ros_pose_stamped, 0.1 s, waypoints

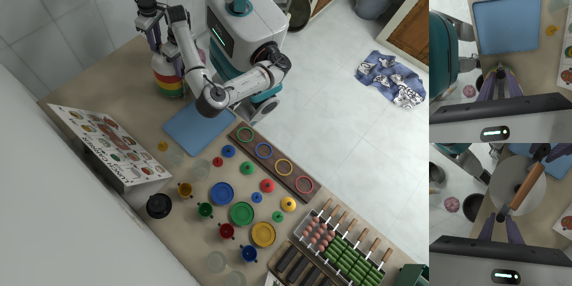R 357 -163 187, 0 0 -100, 82 57 0, 31. L 318 10 188, 0 0 -100, 94 34 0, 31. Base. Camera 568 676 1045, -23 -34 -91, -88 48 4
right_pose: {position: {x: 0.3569, y: -0.1630, z: 0.1869}, orientation: {x: 0.466, y: 0.885, z: -0.001, w: 0.001}}
right_gripper: {position: 0.0308}
left_pose: {position: {x: 0.3180, y: 0.0098, z: 0.1883}, orientation: {x: 0.574, y: 0.819, z: 0.001, w: 0.002}}
left_gripper: {position: 0.0305}
base: {forward: 0.0000, left: 0.0000, turn_left: 0.000}

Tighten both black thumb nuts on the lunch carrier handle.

right_pose: {position: {x: 0.3573, y: -0.1633, z: 0.1874}, orientation: {x: 0.125, y: 0.992, z: 0.000, w: 0.001}}
left_pose: {position: {x: 0.3176, y: 0.0099, z: 0.1871}, orientation: {x: 0.215, y: 0.977, z: 0.002, w: 0.001}}
base: {forward: 0.0000, left: 0.0001, turn_left: 0.000}
